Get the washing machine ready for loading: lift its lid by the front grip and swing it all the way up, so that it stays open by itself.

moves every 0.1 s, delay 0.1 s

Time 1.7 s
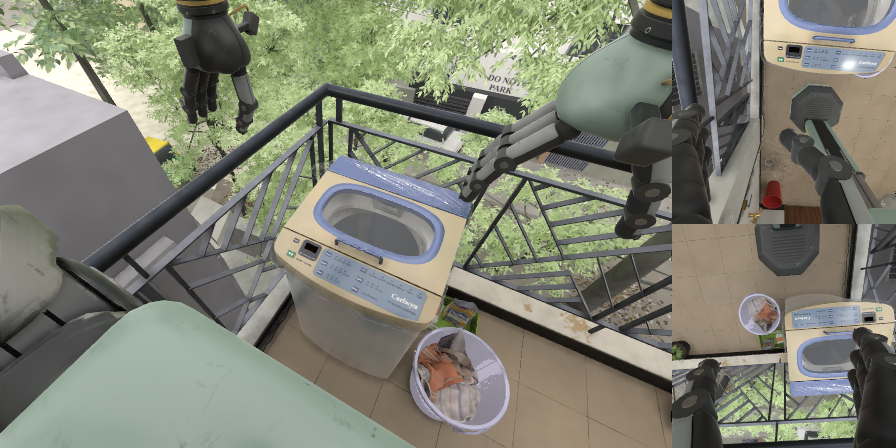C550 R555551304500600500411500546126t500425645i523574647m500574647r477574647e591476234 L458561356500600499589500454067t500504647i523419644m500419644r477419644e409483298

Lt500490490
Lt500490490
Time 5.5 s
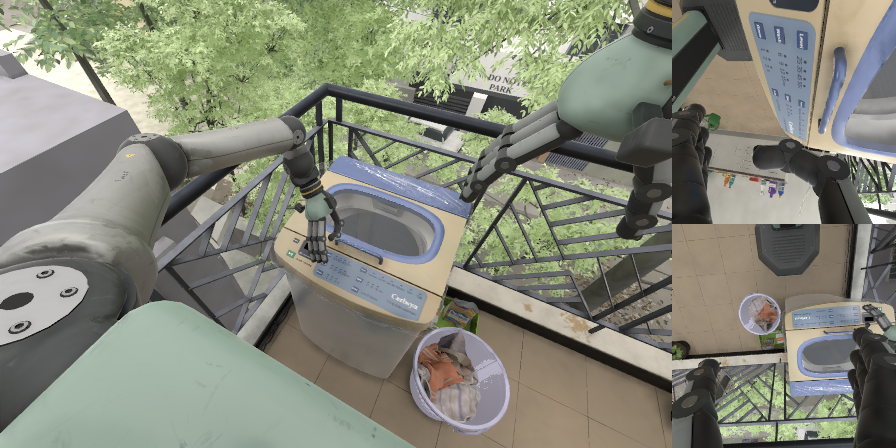C550 R555551303500600500411500546126t500425645i523574647m500574647r477574647e591476233 L502656363539581456560514579048t500485618i523419644m500419644r477419644e425572343

L523503505506499515500e545484510
L519500508507499514500e543483507
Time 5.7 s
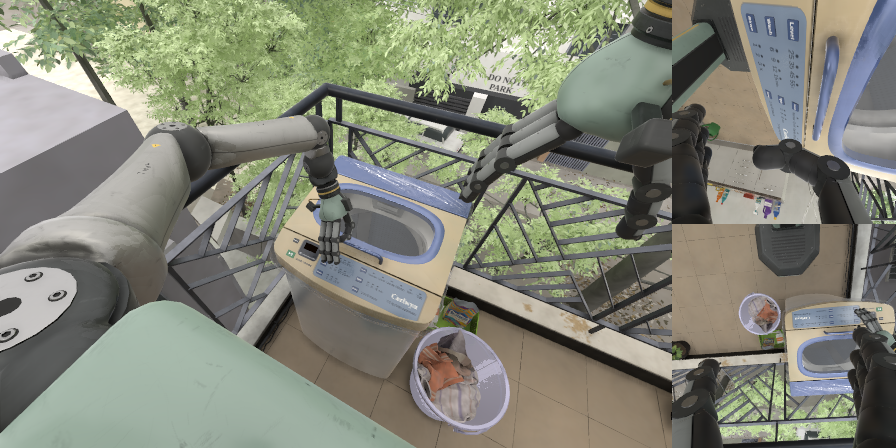C550 R555551303500600500411500546126t500425645i523574647m500574647r477574647e591476233 L508658364528586458558519579048t500485618i523419644m500419644r477419644e435569347

L516496510508499513500e541482505
L514494512509498512500e537481503
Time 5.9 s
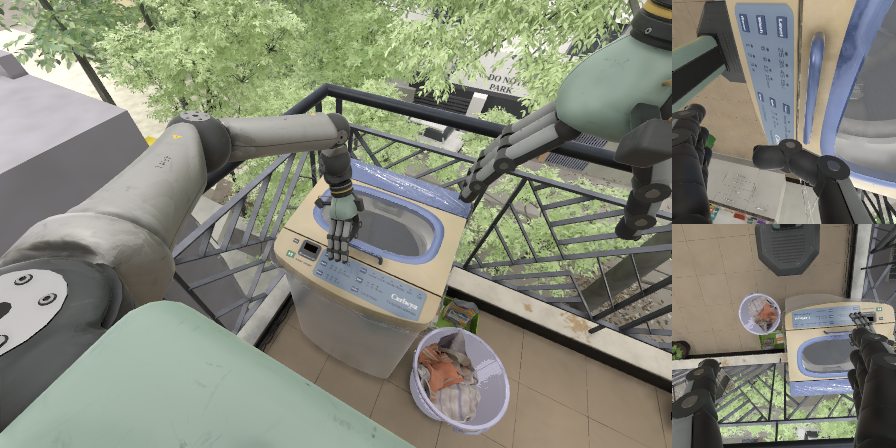C550 R555551303500600500411500546126t500425645i523574647m500574647r477574647e591476234 L512658367517592464555521581048t500485618i523419644m500419644r477419644e448563349

L511493513510498511500e533482501
L508491513510498510500e530484500
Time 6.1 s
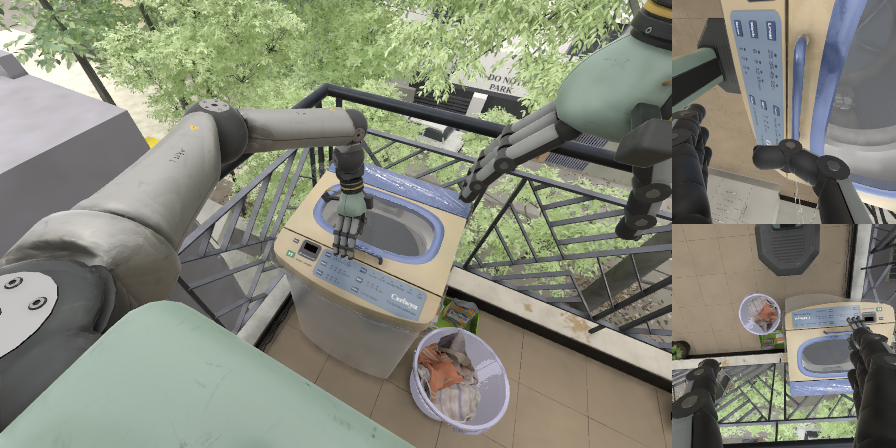C550 R555551303500600500411500546126t500425645i523574647m500574647r477574647e591476233 L515657370509595471552520583048t500485618i523419644m500419644r477419644e455559349

L507490513509498508500e526484498
L506491512508498507500e524488497
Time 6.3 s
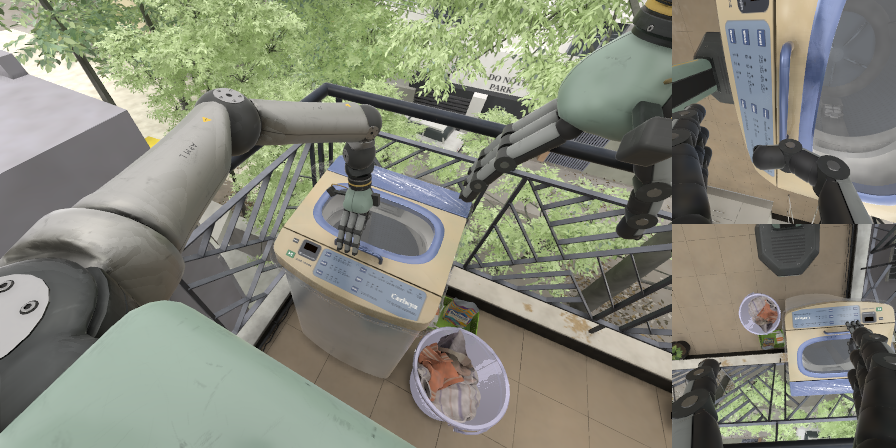C550 R555551303500600500411500546126t500425645i523574647m500574647r477574647e591476233 L516656373504597477550518585048t500485618i523419644m500419644r477419644e457557349

L504491511507498506500e520491496
L503492508506499504500e515492498
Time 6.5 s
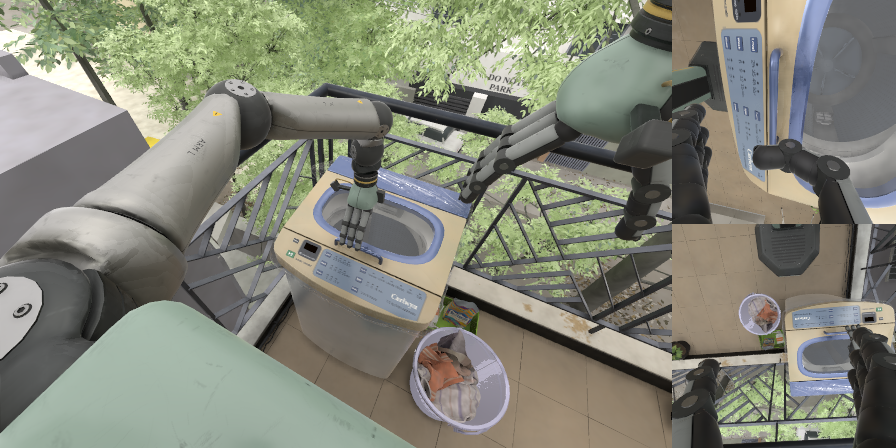C550 R555551303500600500411500546126t500425645i523574647m500574647r477574647e591476234 L517654377499598483548516587048t500485618i523419644m500419644r477419644e462554349

L502494505504500503500e513494497
L501496503502499502500
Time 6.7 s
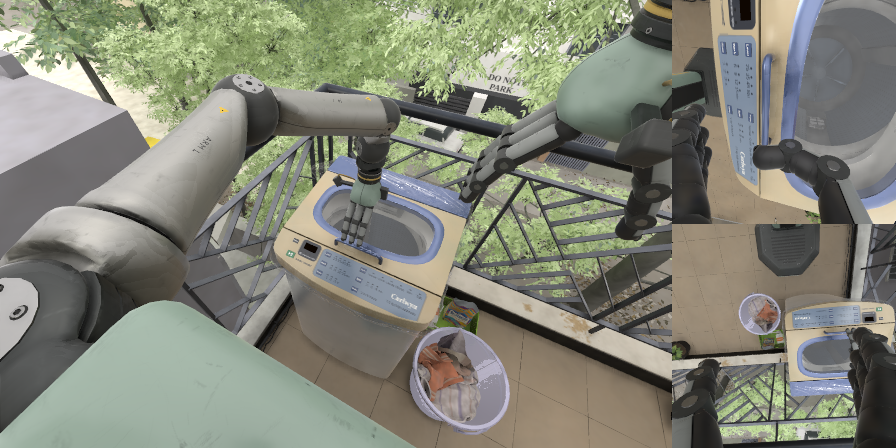C550 R555551303500600500411500546126t500425645i523574647m500574647r477574647e591476234 L518652379496599487546513588048t500485618i523419644m500419644r477419644e465552348

hold
L500498499501500500500
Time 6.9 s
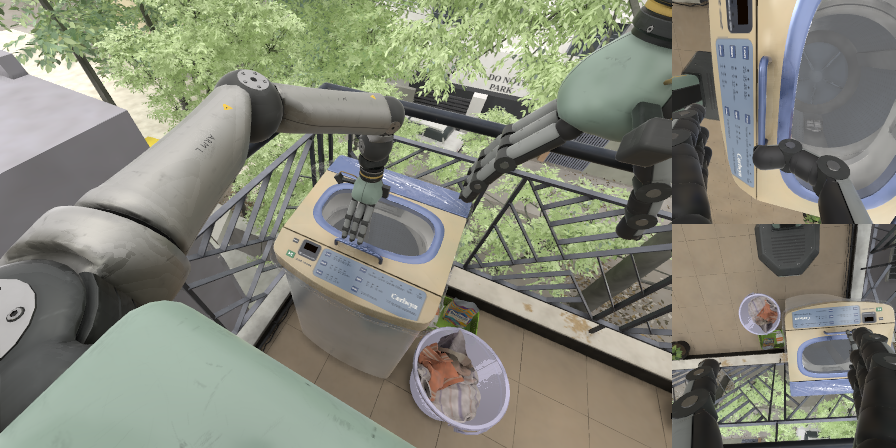C550 R555550303500600501411500546126t500425645i523574647m500574647r477574647e591476233 L518651380494599489545513588048t500485618i523419644m500419644r477419644e466551348

hold
hold
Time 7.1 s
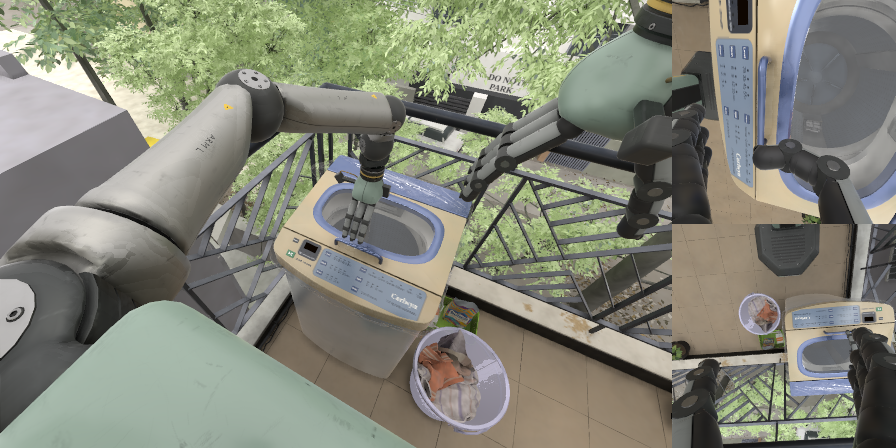C550 R555550303500600501411500546126t500425645i523574647m500574647r477574647e591476233 L518651380494599489546512588048t500485618i523419644m500419644r477419644e466551348

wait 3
L499500498
hold
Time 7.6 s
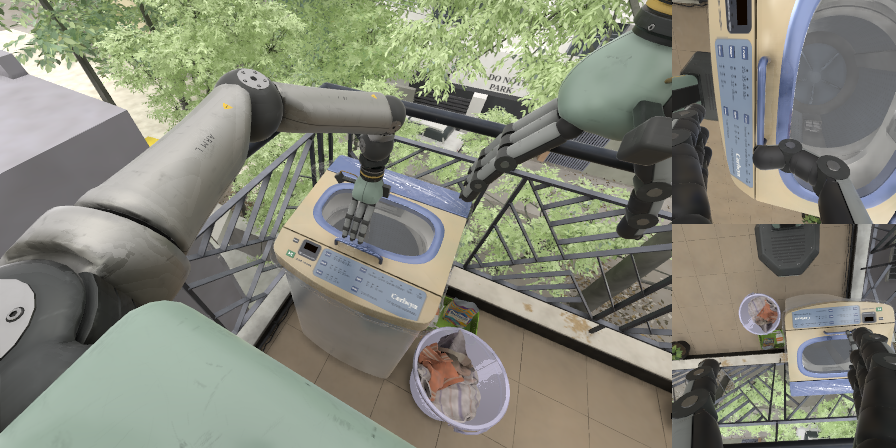C550 R555550303500600501411500546126t500425645i523574647m500574647r477574647e591476233 L518651380494599489546512588048t500485618i523419644m500419644r477419644e466551348

L499499499
hold
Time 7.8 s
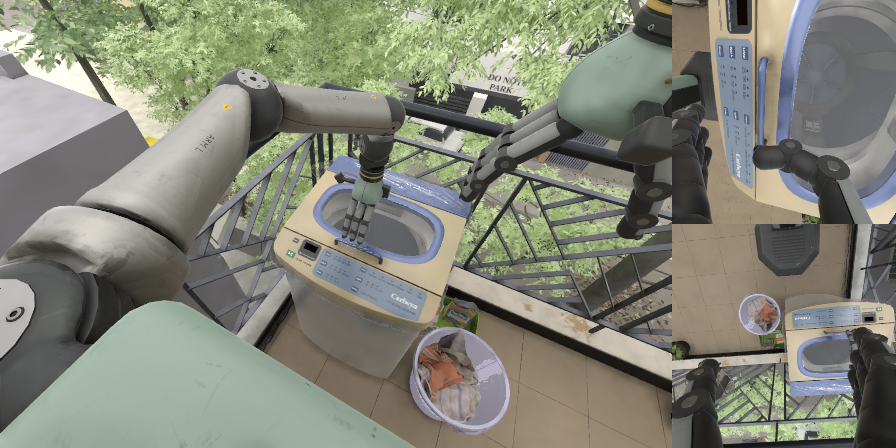C550 R555550303500600500411500546126t500425645i523574647m500574647r477574647e591476233 L518651380494599489546512588048t500485618i523419644m500419644r477419644e466551348

hold
L497512495
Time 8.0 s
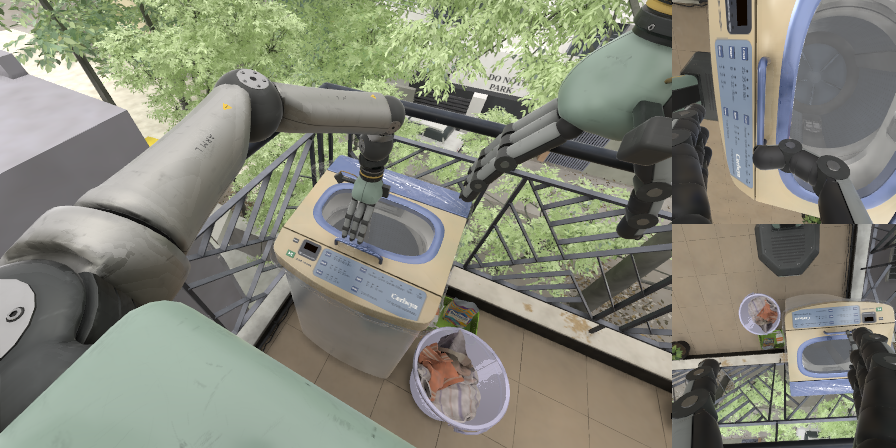C550 R555550303500600500411500546126t500425645i523574647m500574647r477574647e591476233 L518651380494599489546512588048t500485618i523419644m500419644r477419644e466551348

L495526493500501500500
L496536496
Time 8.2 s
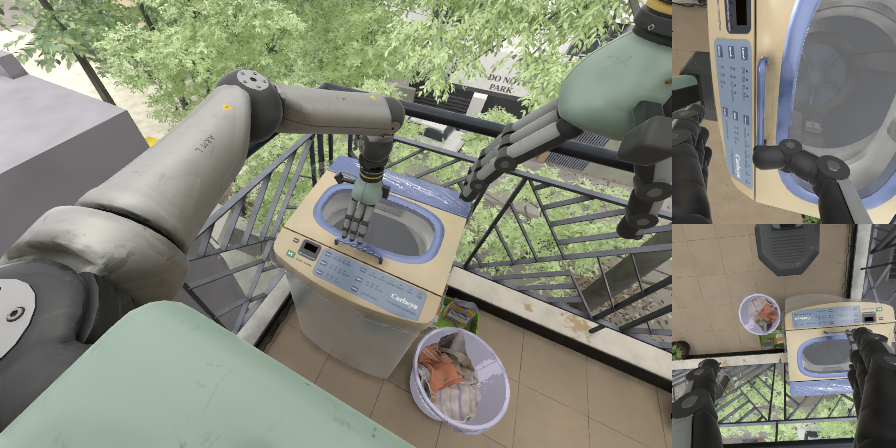C550 R555550303500600501411500546126t500425645i523574647m500574647r477574647e591476233 L518653380494599489546512588048t500485618i523419644m500419644r477419644e466552348

L500541500
L501542500
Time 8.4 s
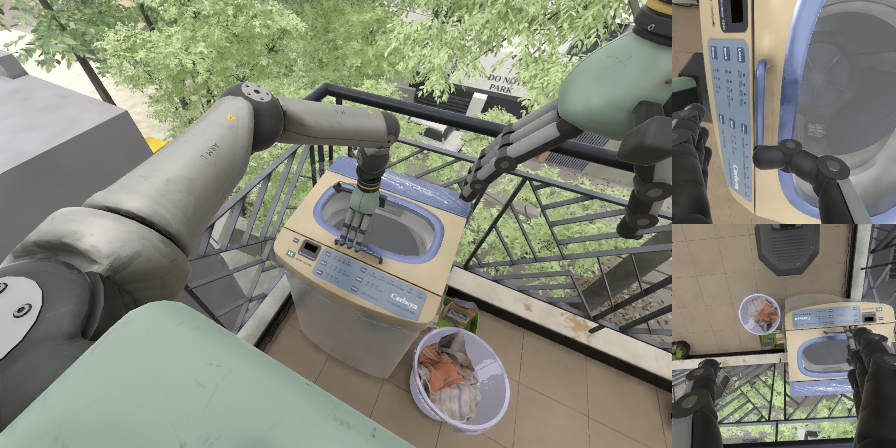C550 R555550303500600501411500546126t500425645i523574647m500574647r477574647e591476234 L517661379494599489546512588048t500485618i523419644m500419644r477419644e467557348

L500539499
L498526496
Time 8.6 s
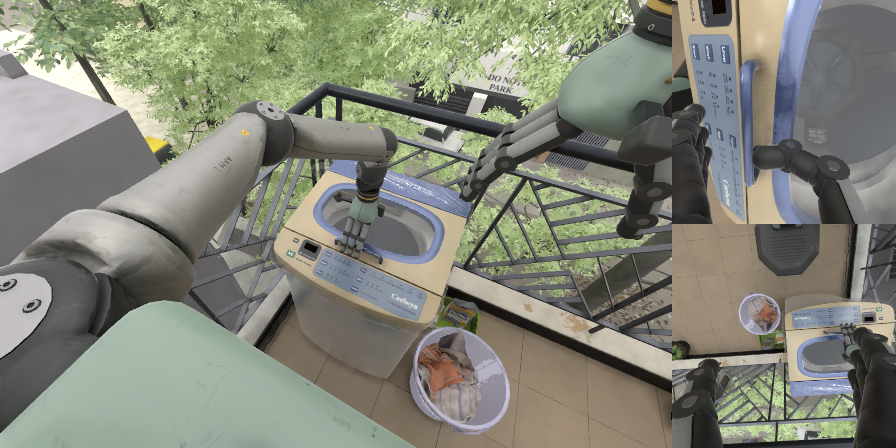C550 R555550303500600501411500546126t500425645i523574647m500574647r477574647e591476233 L517671379494599489546513588048t500485618i523419644m500419644r477419644e470563347

L496514492
L493506486
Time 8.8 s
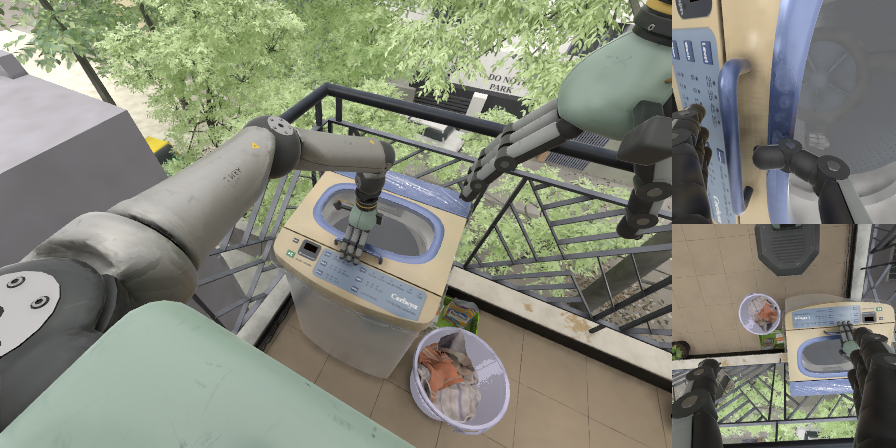C550 R555551303500600500411500546126t500425645i523574647m500574647r477574647e591476233 L517677379494599489547513588048t500485618i523419644m500419644r477419644e471567345

L490502482
L489500480
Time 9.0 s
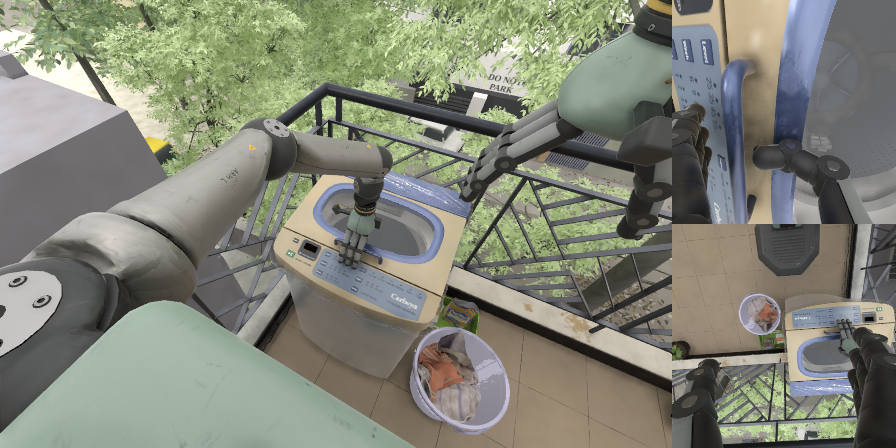C550 R555550303500600501411500546126t500425645i523574647m500574647r477574647e591476233 L515679375494599489547512588048t500485618i523419644m500419644r477419644e466567347

L488500478t500500497
L490498480
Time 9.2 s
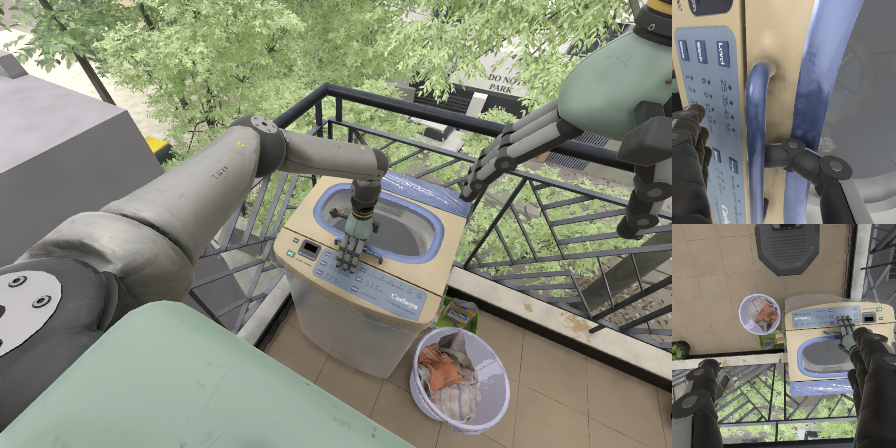C550 R555551303500600500411500546126t500425645i523574647m500574647r477574647e591476233 L514679372495599490546511588052t500489622i523419644m500419644r477419644e462567347

L494492487t500497495
L498482496t500497495
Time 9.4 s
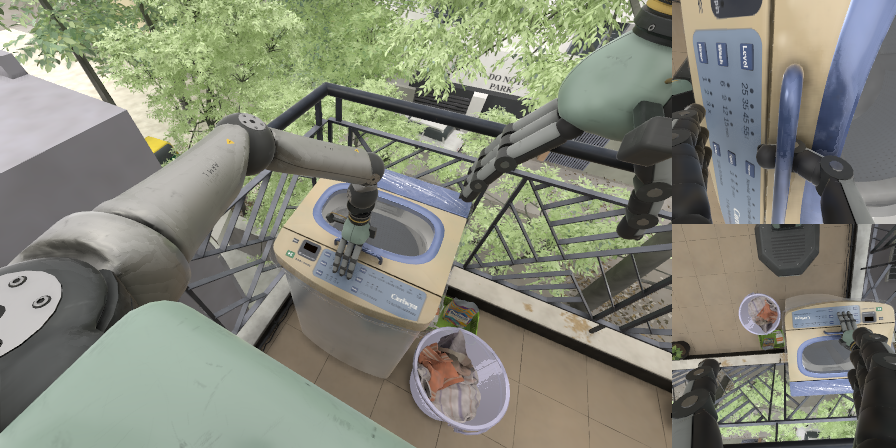C550 R555550303500600500411500546126t500425645i523574647m500574647r477574647e591476233 L512679368494599490546512588051t500488619i523419644m500419644r477419644e459566348

L500472499t500494493
L502460502t500491491
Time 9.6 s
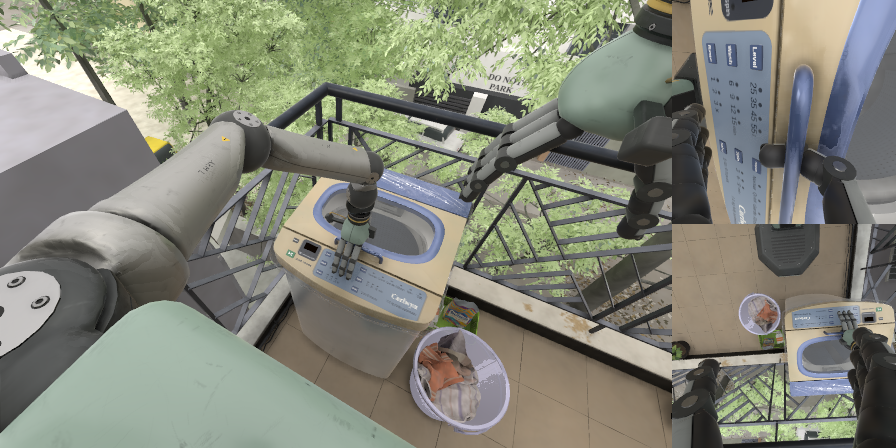C550 R555550303500600500411500546126t500425645i523574647m500574647r477574647e591476233 L511677368494599489547512588053t500489620i523419644m500419644r477419644e459565348

L503452505t500490489
L506445510501500499500t500489488e503466502
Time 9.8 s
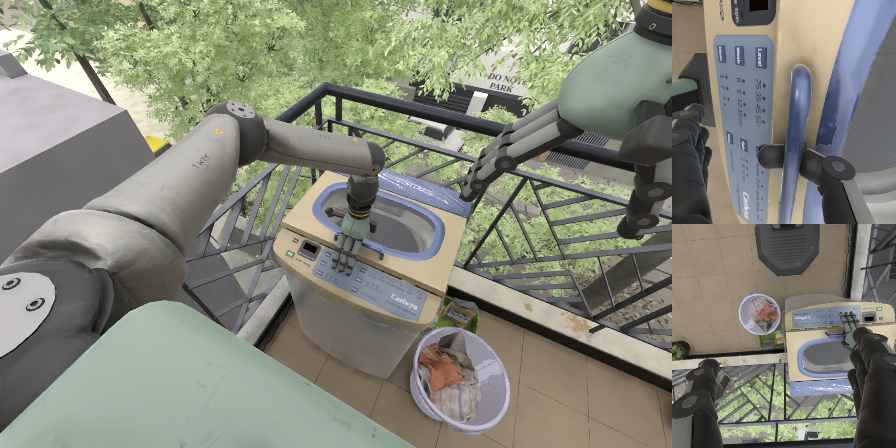C550 R555550303500600500411500546126t500425645i523574647m500574647r477574647e590476232 L512668369494599489546513588051t500487619i523419644m500419644r477419644e457559348

L508444513502500499500t500490488e508460501
L511444517502500499500e512463499
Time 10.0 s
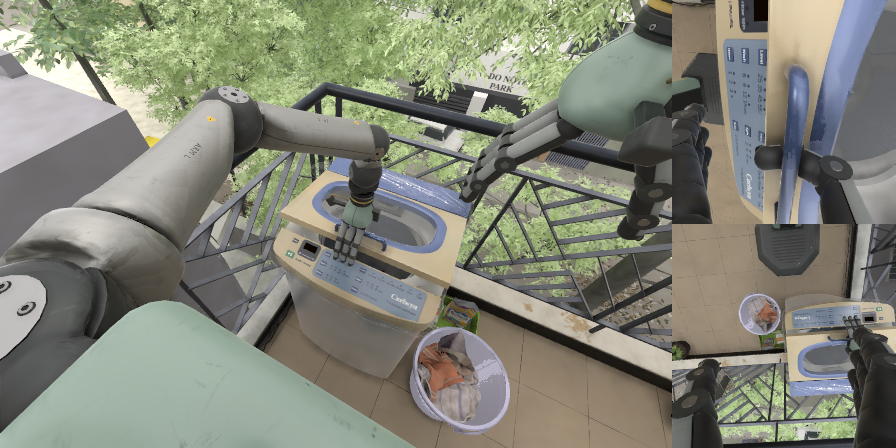C550 R555551303500600500411500546126t500425645i523574647m500574647r477574647e591476232 L513658372494599489546512588048t500485616i523419644m500419644r477419644e458551348

L512446520502500499500t500494492e517466496
L514447524503500498500t500497494e521469494
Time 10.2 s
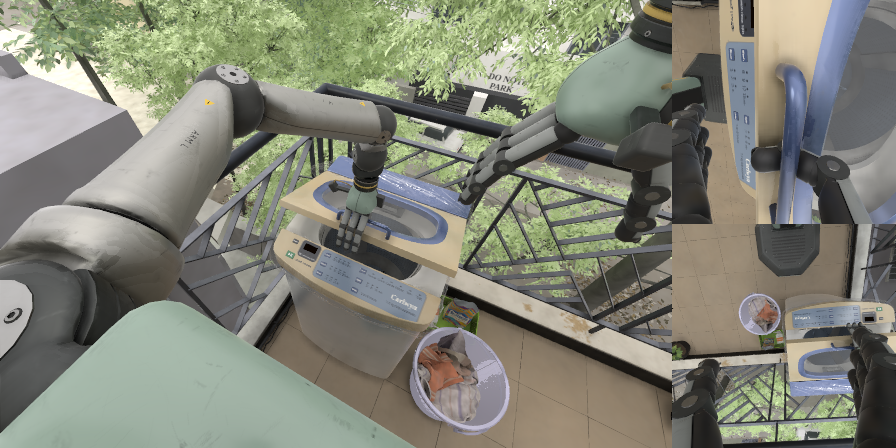C550 R555551303500600500411500546126t500425645i523574647m500574647r477574647e591476232 L515651375494599490546512588047t500483615i523419644m500419644r477419644e459548348

L516448528504500498500t500501498e527475492
L519451532504500498500t500505500e535481489
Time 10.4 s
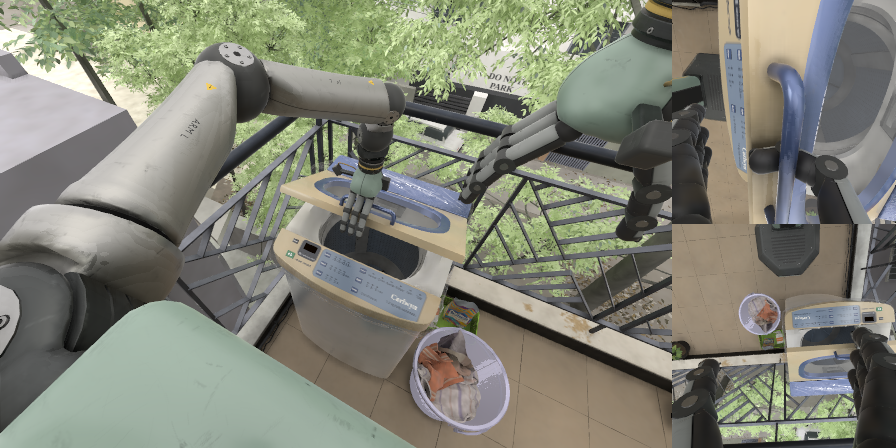C550 R555551303500600500411500546126t500425645i523574647m500574647r477574647e591476232 L519639382495599491547510588046t500483614i523419644m500419644r477419644e466539346

L519458533504500498500t500508502e544489486
L517468530503500498500t500508502
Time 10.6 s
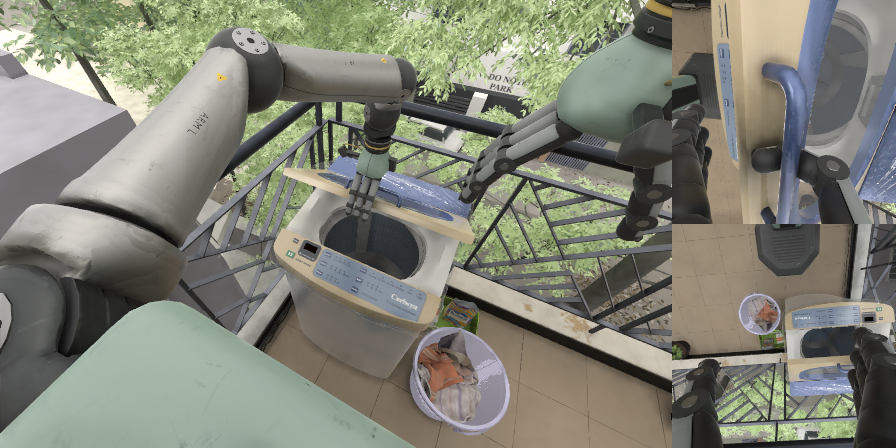C550 R555551303500600501411500546126t500425645i523574647m500574647r477574647e591476233 L522632388496600493547508588049t500486615i523419644m500419644r477419644e470537346

L514476525503500498500t500507501
L508487514t500503498
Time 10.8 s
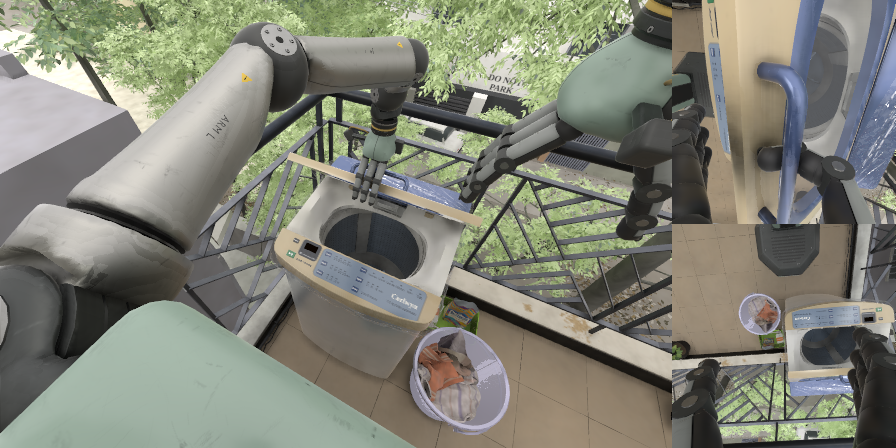C550 R555551303500600501411500546126t500425645i523574647m500574647r477574647e591476234 L526624397498600495547505588054t500490617i523419644m500419644r477419644e483537342

Lt500498495
Lt500492491
